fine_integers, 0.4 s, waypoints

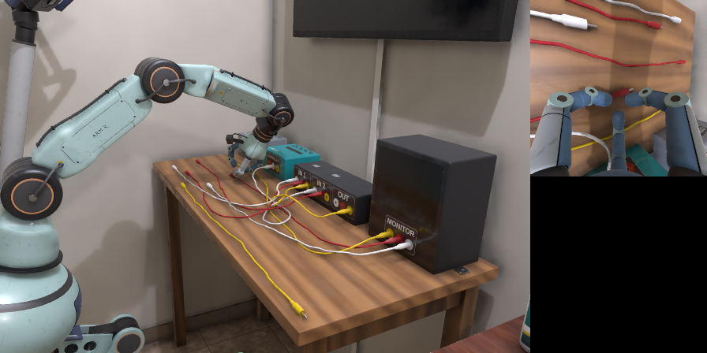R 545 152 27, -30 50 -81, 54 79 29, 22, tips 0 -19 133, 16 10 132, -17 10 133. Base. Camera 45 -1046 436, 42 85 -31, 90 -44 1
54504,15247,2740,-6659,-25453,-5916,2205,0,-1916,13308,1600,956,13247,-1664,974,13272,0,0,0

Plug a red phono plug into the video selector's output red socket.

53794,15864,1735,-6638,-25416,-6025,2284,0,-1911,13307,1586,901,13273,-1709,966,13285,11,0,-1
